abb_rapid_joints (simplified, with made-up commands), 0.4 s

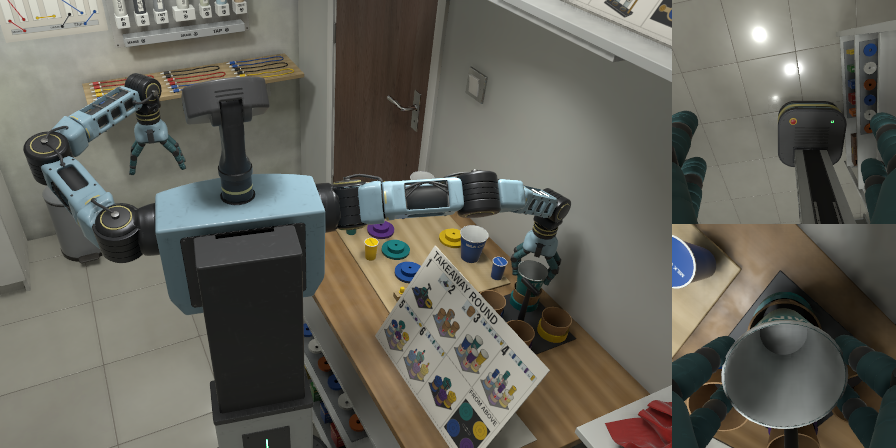R joints 58 108 -106 54 -50 62 -118, 106 -767 124, 0 1 -100, -62 -78 0, 64, tips 19 -39 131, 19 41 131, -19 41 131, -19 -40 131. L joints 105 38 -93 84 -79 97 -43, 524 181 330, 0 0 -100, 0 -100 0, 112, tips 19 66 131, 19 -66 131, -19 -66 131, -19 66 131. Torso joints 761. Base. Camera -946 48 1207, 77 -19 -61, -23 -97 2
T_ROB_R: MoveAbsJ [58.2,108.2,-105.9,53.5,-50.4,61.7,-118.3], v10, fine, tool0;
T_ROB_R: g_MoveTo 63.9;
T_ROB_R: Set_thumb [18.7,-39.3,131.2];
T_ROB_R: Set_index [18.6,40.8,131.4];
T_ROB_R: Set_middle [-18.6,41.3,131.3];
T_ROB_R: Set_ring [-18.6,-40.4,131.0];
T_ROB_L: MoveAbsJ [104.5,38.1,-92.7,84.4,-79.2,97.3,-43.2], v10, fine, tool0;
T_ROB_L: g_MoveTo 111.7;
T_ROB_L: Set_thumb [18.6,66.1,131.0];
T_ROB_L: Set_index [18.6,-66.1,131.0];
T_ROB_L: Set_middle [-18.6,-66.1,131.0];
T_ROB_L: Set_ring [-18.6,66.1,131.0];
Set_torso [761.1];
Set_base [0.0,0.0,0.0];

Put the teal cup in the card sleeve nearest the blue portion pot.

T_ROB_R: MoveAbsJ [60.4,103.4,-115.1,49.6,-43.8,57.3,-121.4], v100, fine, tool0;
T_ROB_R: g_MoveTo 61.3;
T_ROB_R: Set_thumb [18.7,-37.8,131.2];
T_ROB_R: Set_index [18.6,39.5,131.4];
T_ROB_R: Set_middle [-18.6,39.9,131.3];
T_ROB_R: Set_ring [-18.6,-40.1,130.6];
T_ROB_L: MoveAbsJ [104.5,38.2,-92.7,84.5,-79.2,97.3,-43.2], v10, fine, tool0;
Set_base [0.1,0.0,0.0];
